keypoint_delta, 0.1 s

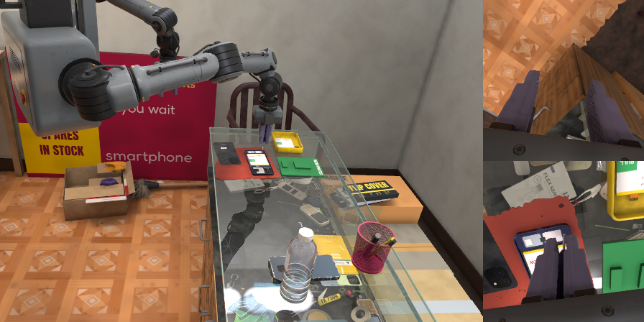R 146 704 1388, 0 100 0, 99 0 14, 9. L -235 662 1650, 0 100 -1, 83 0 56, 50. Base. Camera 1723, 5 50 87, 100 -9 0

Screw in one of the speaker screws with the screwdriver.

R501502501510500509490500486 L500500500 B500500500
